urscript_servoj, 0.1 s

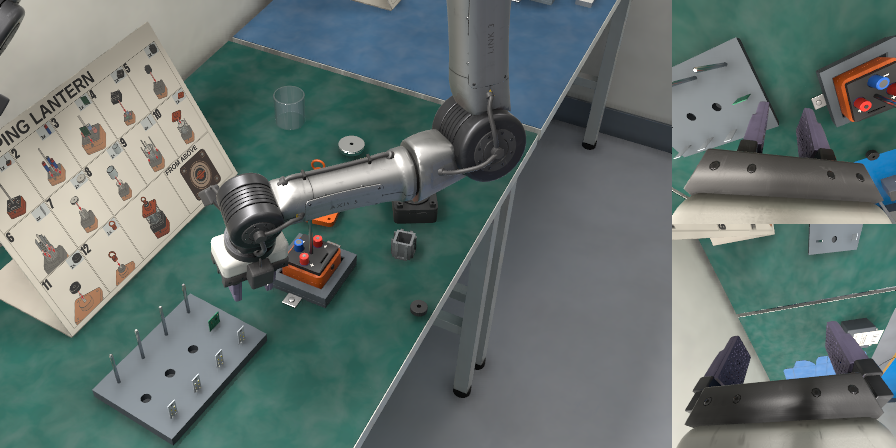R joints 47 16 -37 86 41 -115 38, 576 -150 359, 0 0 -100, 0 100 0, 94. L joints 2 13 -41 98 23 -90 95, 305 60 83, -12 -17 -98, -81 59 0, 37. Torso joints 586. Base. Camera 1008 584 1046, -63 -34 -70, -47 88 -1
servoj([0.8235, 0.2876, -0.6501, 1.5079, 0.7199, -2.0102, 0.6689]) # right
rq_move(0) # right
servoj([0.0364, 0.2307, -0.7109, 1.7177, 0.4020, -1.5707, 1.6638]) # left
rq_move(155) # left
set_torso([0.586])
set_base([0.000, 0.000, 0.0000])

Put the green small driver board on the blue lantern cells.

servoj([0.0339, 0.1399, -0.6105, 1.6269, 0.3540, -1.4937, 1.8754]) # left
